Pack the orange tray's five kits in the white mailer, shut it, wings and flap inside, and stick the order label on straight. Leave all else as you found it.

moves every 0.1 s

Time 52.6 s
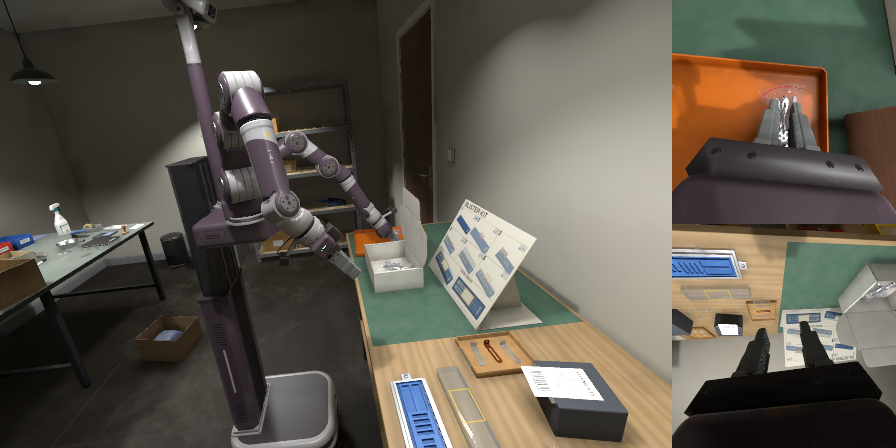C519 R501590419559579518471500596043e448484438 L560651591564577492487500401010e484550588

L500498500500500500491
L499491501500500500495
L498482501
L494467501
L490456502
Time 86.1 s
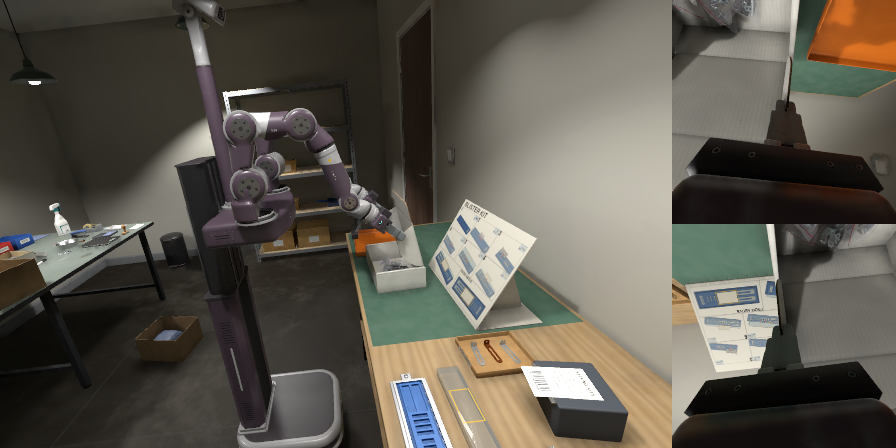C519 R545605501575566508487502599002e472505489 L543606563575566498505497600002e468507569

R491505503505516492500 L491504496495483491500
R488507501505514488500 L488507497496486487500
R485510500505510485500e501514509 L485510499497490484500e508524484
R484512498504506482500 L484512500498494482500
R486514497502504480500 L484514501499497481500
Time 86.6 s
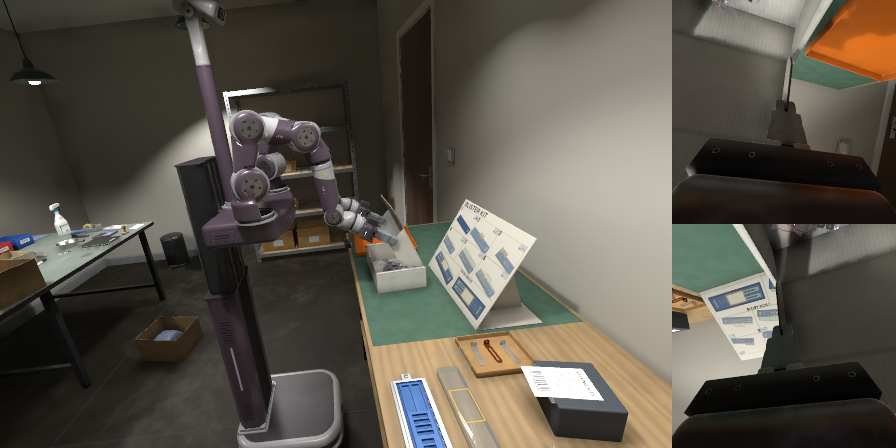C519 R539610503588547498504496600002e472516497 L537611561588547510487504599002e470517561

R486515497501502480500 L485515502500498480500
R485515497501501481500 L485516502500499481500
R487516496501500481500 L486517503501501481500
R488517496499499481500 L486518503502502481500
R490516496498498482500 L488517504503502482500
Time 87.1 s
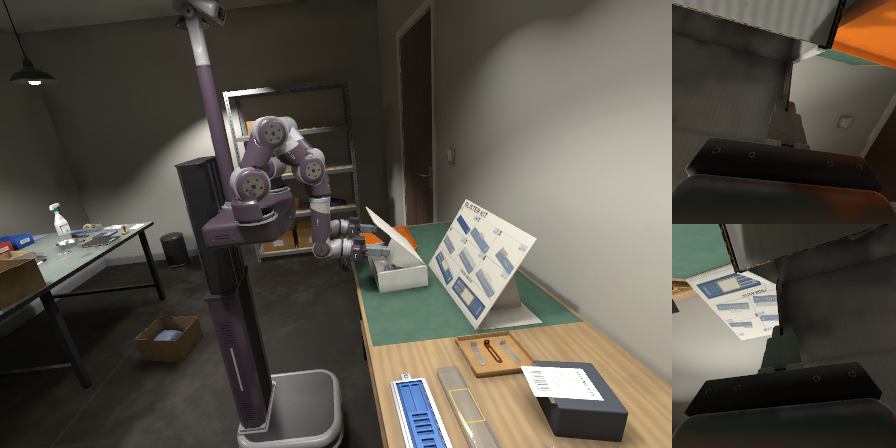C519 R533618502599514500500496600002e473542501 L531619561599514508491504600002e470542558

R490515496498497484500 L489517504503503484500
R492512496498498487500 L491513503503502487500
R495508497499499491500 L493509503501501491500
R497503498 L495505502
R498500498502501498526 L496502502499500499526
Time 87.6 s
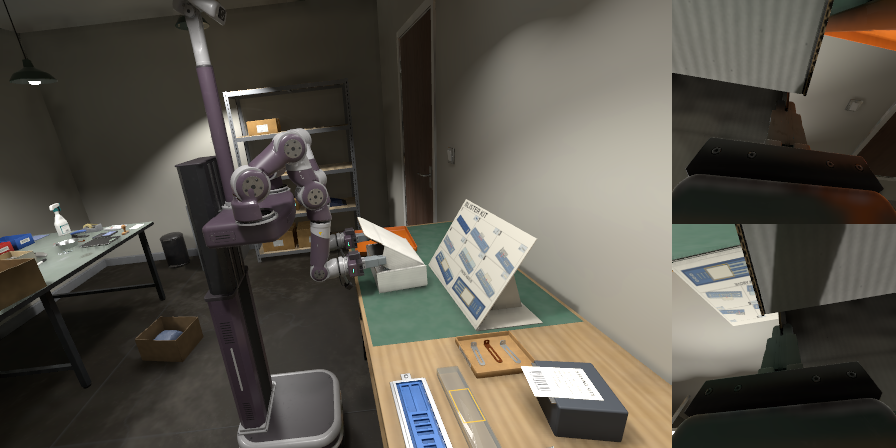C519 R529624501600495506494502600002e472559498 L528625561600495504496499600002e470559559

L496501502
R499499500502501500500
L499499499499500499500
hold
R500499500
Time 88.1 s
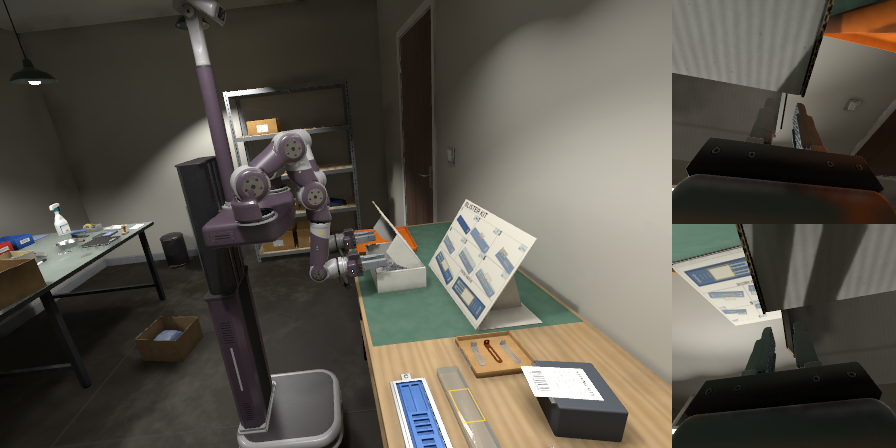C519 R529624501600495504496500600028e472559499 L527625562600495504496500600028e469560559

hold
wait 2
R490498500500499502500 L491498500500499502500
R483496499499498504512 L483496501500500505500
R483492495496493504500 L482490508503503508500
R487489491493488502500 L487486517506507510500
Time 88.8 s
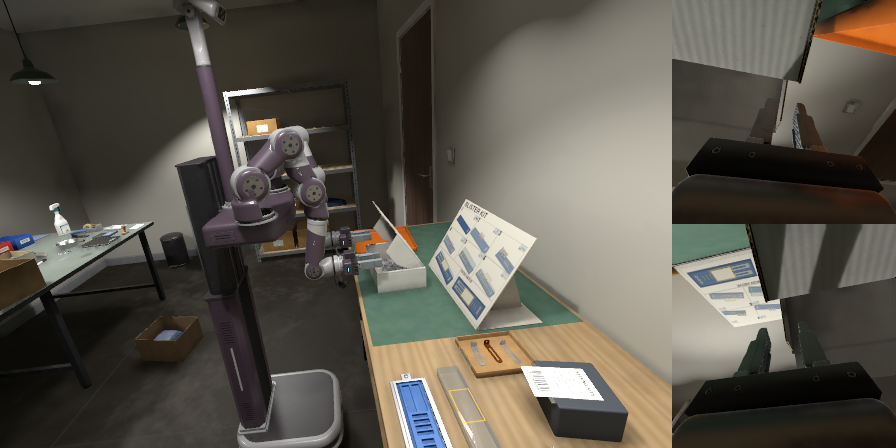C519 R525623500600499507493501600040e472555497 L523624562600500504496499600028e469554560

R495488488492485500500 L498484525508510510500
R501488488492483498500 L508484528509512510500
R503488487492482497500 L515486526510514509500
R503487487491482497500 L520488521510515509500
R502486488491482497500 L526493513510515510500
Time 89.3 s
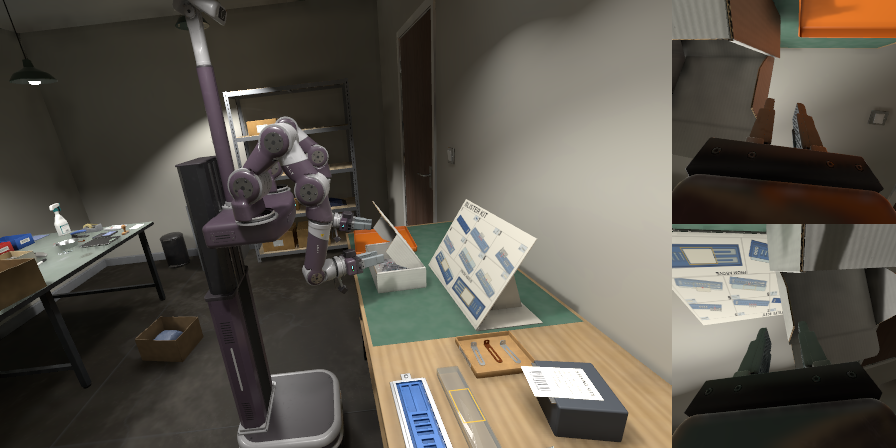C519 R525617494593501536464517592040e476548471 L527617575597521484520484597028e474536586

R502485490491481497500 L532497508511514510500
R504484494490481497500 L536500504511514510500
R505482498490482497500 L539500502511514510500
R504481502491482497500 L537501502510514511500
R503481504491482497500 L536501502510514511500
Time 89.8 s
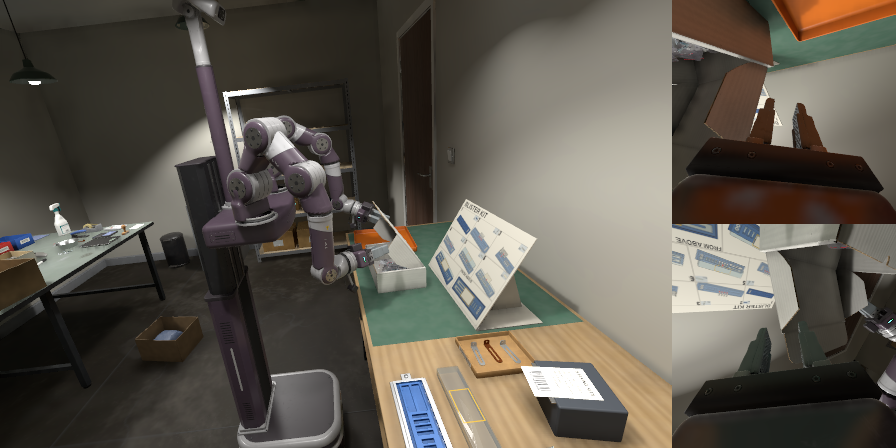C519 R526609492577505563439532572040e474538458 L546617577585541466547473584028e479526592

R503480505491482497500 L536501503511513511500
R504481505491482498500 L535501502511513511472
R504481504491482498500 L532501498510513510500
R504481503490482497500 L528502492510513510500
R503481503491482497500 L519504482511513510500
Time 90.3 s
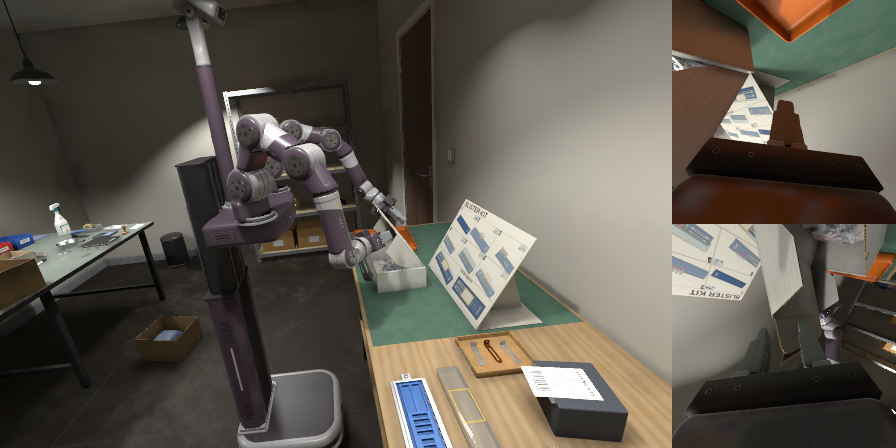C519 R529599494555514582422545544040e476526456 L564618576565562457571470564000e489524592

R503481503491482497500 L512505473511513510500
R502481503491482497500 L505506466511514510500
R502481502491482497500 L501506462510514510500
R503481502491482498500 L500507460510513510500
R503482502492484498500 L500507460510513511500
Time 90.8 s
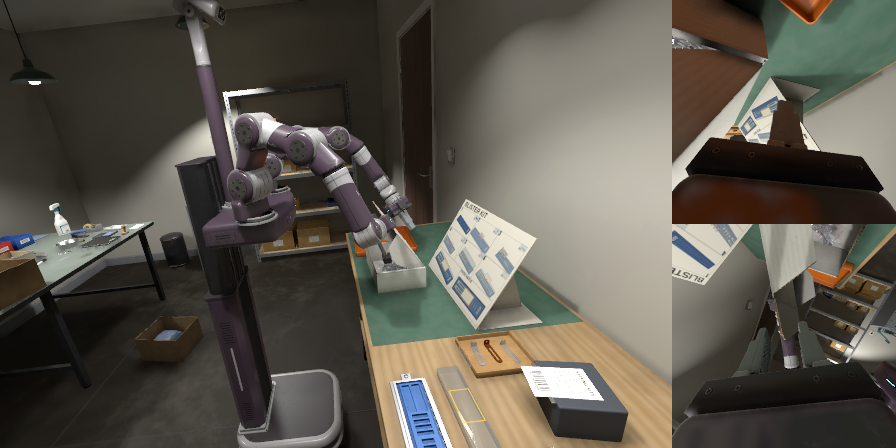C519 R530590496528527592416553510040e479518457 L568622558542580458589475539000e499522581

R502486502494488498500 L499507461510514511500
R501490502496491498500 L499506462510514510500
R499494501498495499500 L499506463510513509500
L500506465509512509500
Re513488494 L499505474508509507500
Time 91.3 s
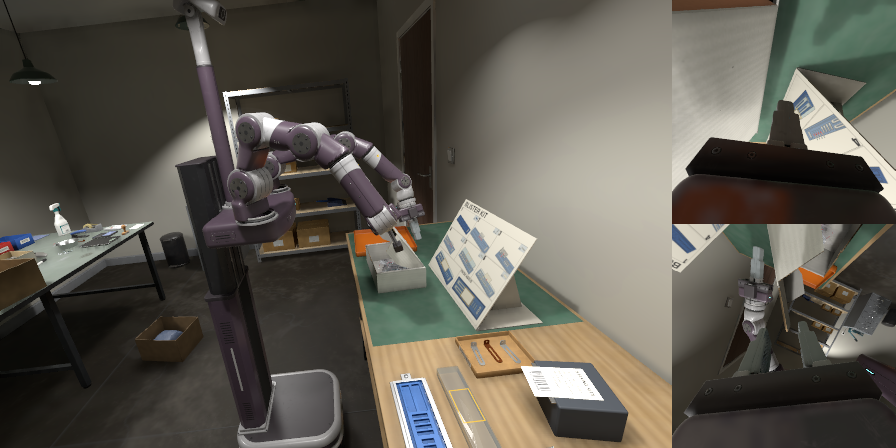C519 R531586496516533593417555495040e480515459 L568626538516593466598487512000e505529566

L499503484505506505500
L499500492502503502500
hold
hold
R499499501 L499499501500500500500
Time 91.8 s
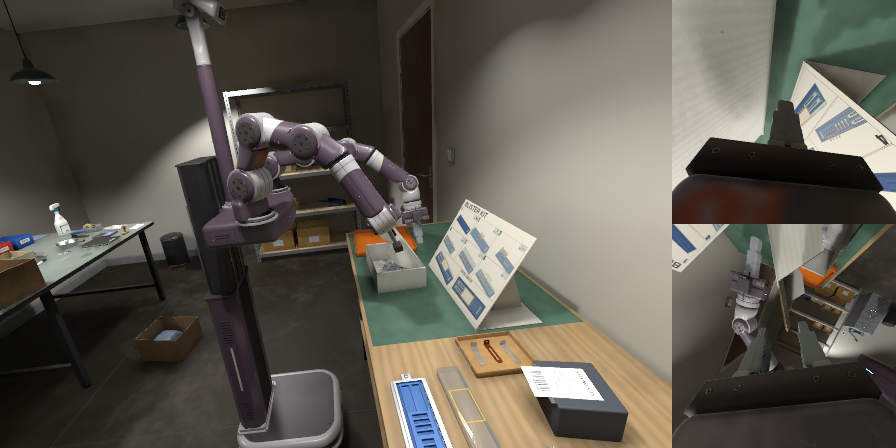C519 R531586496516532593417555495040e480515459 L568627533510595470599491506000e505534562

Re513488494
Re513488494
Re513488495
Re513488495
R499498502
L499499502
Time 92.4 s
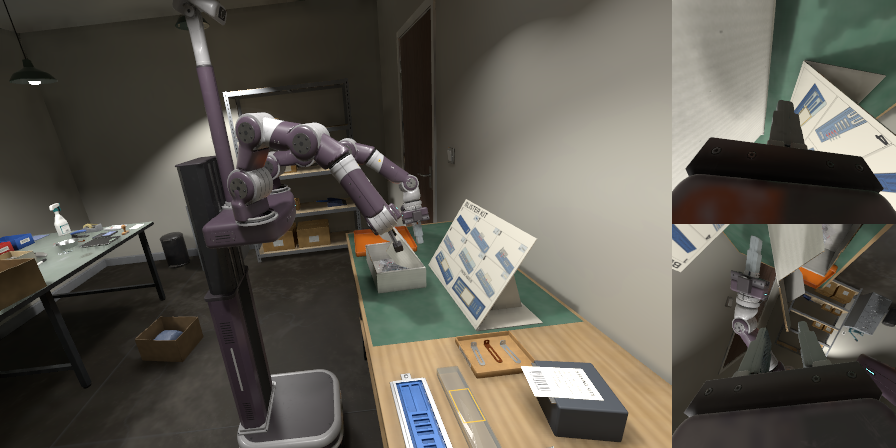C519 R531586496516532593417555495040e480515459 L568627533510595470599491506000e505534562

R499499502
hold
hold
Re513488495
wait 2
R498501506499500501500 L498504500
R498504513 L498510500
R500507524500500501500 L497518499
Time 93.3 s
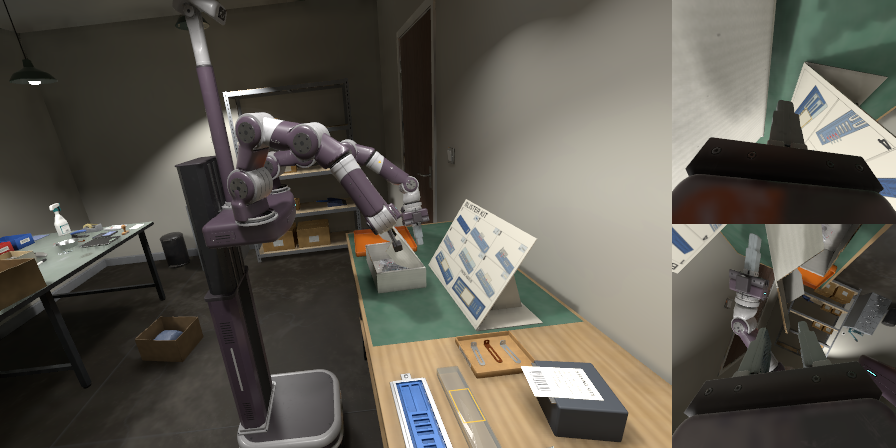C519 R531587499515533593416554495040e481515460 L568629533510595470599491506000e505536562

R503509531 L497522499
R504509529 L495520499
R502507521 L494513500
R500503512 L492508500
R499501505 L492504500
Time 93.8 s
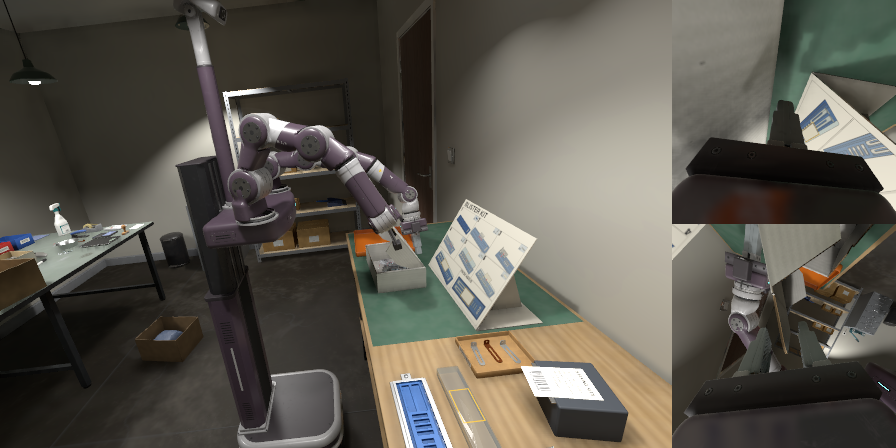C519 R533591510515533593416554494040e483517466 L566638532510595470599492506000e505542561

L494501500
hold
hold
R499499501500500500460
hold
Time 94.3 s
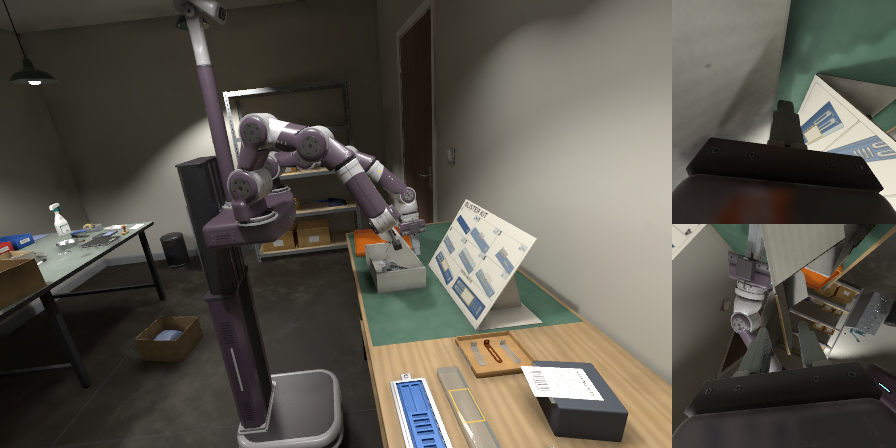C519 R533591511515533593416554495029e483517466 L565639532510595470599492506000e505541561

hold
hold
hold
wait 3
R497500501500500497500
R496501500500500493500
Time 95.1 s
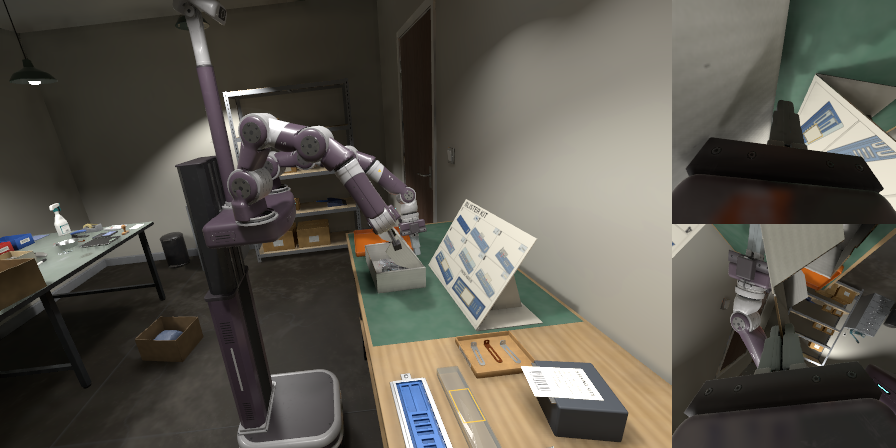C519 R533591511516533593417555495006e483517466 L565638532510595470599492506000e505541561

R494503500500500488500
R492505500500500484500
R491506500501500481500
R491507500501500480500 L499499500
R491507501501500480500
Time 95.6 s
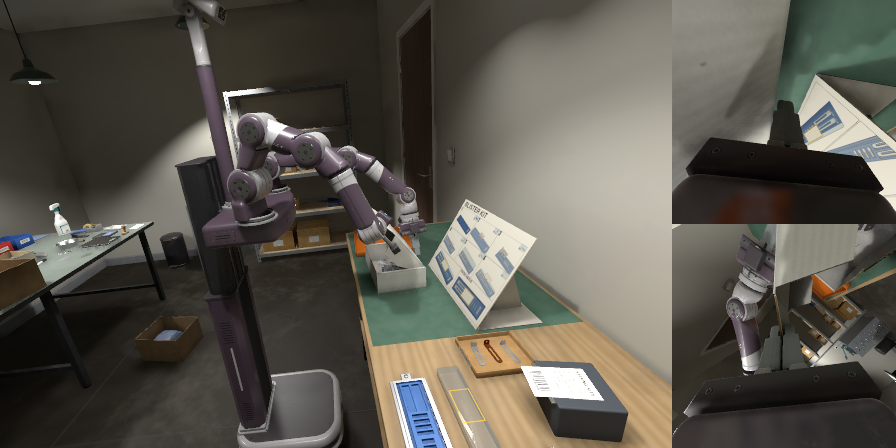C519 R529595511525524594438578496006e480521465 L565639532510595470599491506000e505541561

R492507501500500480500
R493507500500500480500
R493508500500501479500
R493508500501501479500e502516497
R494508501501501479500
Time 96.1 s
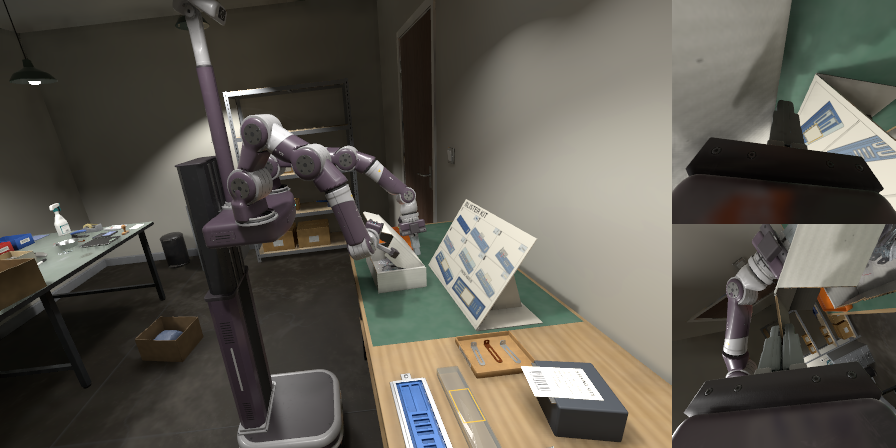C519 R525599510531512594468595499006e479529464 L565639532510595470599491506000e505541561

R495508501500500479500e507517496
R495508501500500479500
R495509500500500479500
R496509500501501480500
R496508501501501480500
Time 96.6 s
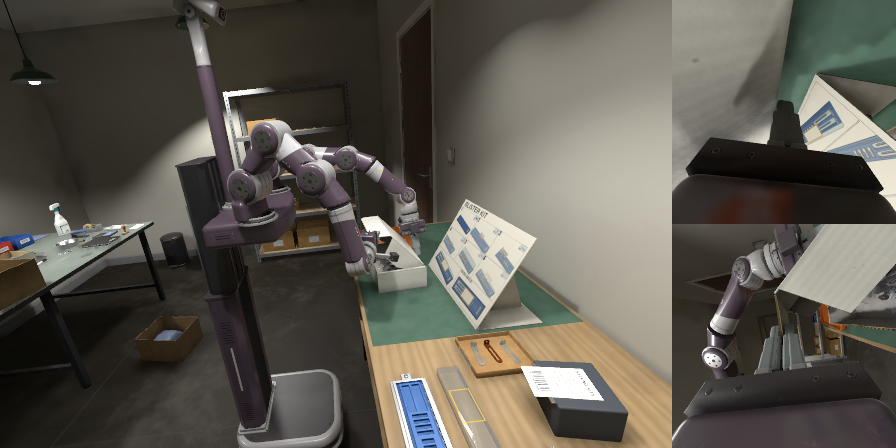C519 R524604510533498594504600501006e481539462 L565639532510595470599491506000e505541561

R496508502500501480500
R497509501500500480500
R498509501501500479500
R498508501501500479500
R499508501501501480500
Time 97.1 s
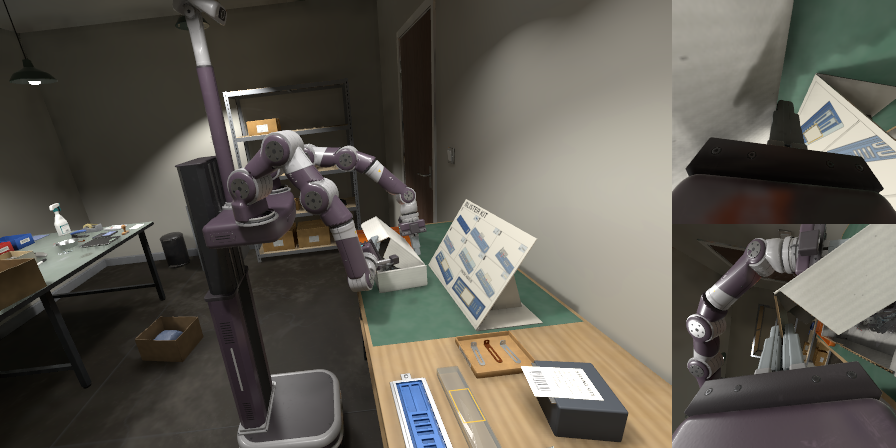C519 R523608510530485594539592503006e482552462 L565639532510595470599491506000e505541561

R499508501501501480500
R499508501500501480500
R500507501500501481500
R500507501501500482500
R500505501501500485500
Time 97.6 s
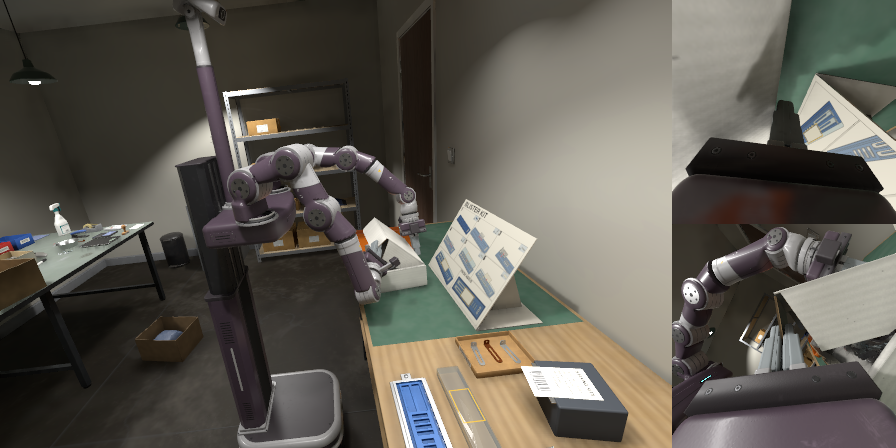C519 R523613510523473594567574505006e482565463 L565639532510595470599491506000e505541561

R500503501500501490500
R500501501499501495500
R499500501
R498499501500500502500
R498497501500500505500
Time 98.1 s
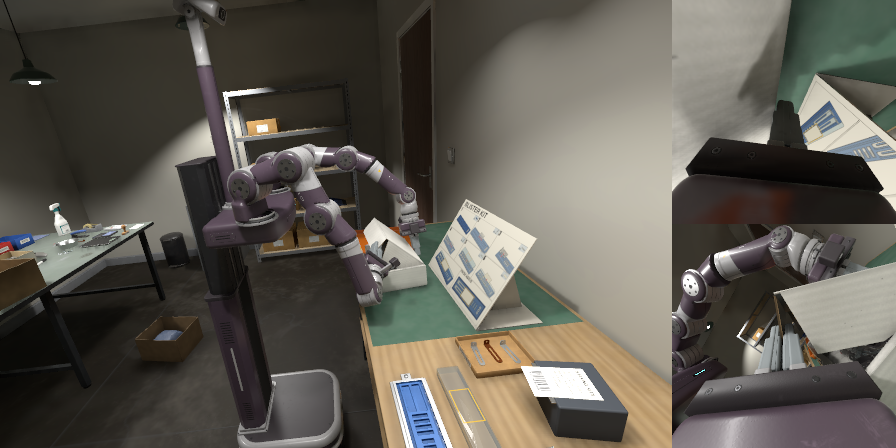C519 R523613510522473594570572504006e482568464 L565639532510595470599491506000e505541561

R498495501499500509500
R497493501499500513500
R496493501499500515500
R496492500499500516500
R497492500499499517500
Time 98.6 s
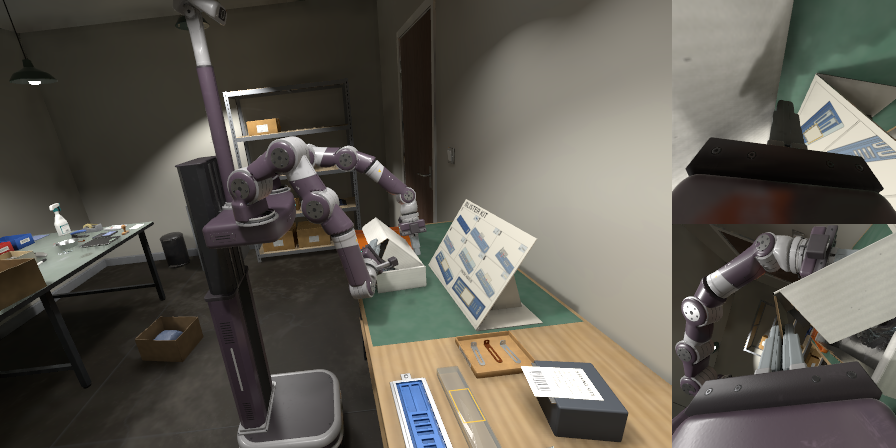C519 R522610510529481594548588503006e482559463 L565639532510595470599491506000e505541561

R498492501499499517529
R498492501499499516500
R499492500498500516500
R499492500498500517500
R499491501499499517500
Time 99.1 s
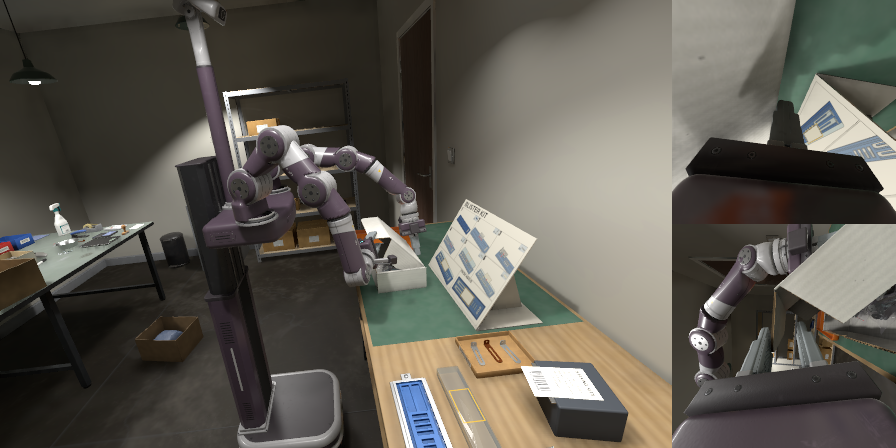C519 R522607510533492594522598501035e481547462 L565639532510595470599491506000e505541561

R499491501500499517500
R500492501499500516500
R500494501499500512500
R499496501500500507500
R499497501500500503500
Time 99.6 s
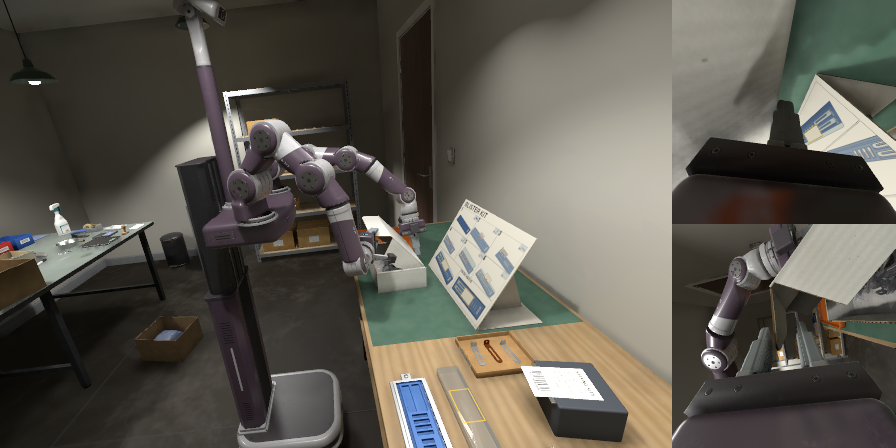C519 R522604510534501594497600500035e481539462 L565639532510595470599491506000e505541561

hold
hold
hold
R498498495500500503500
R497497489500500506500
R495496479499500510500
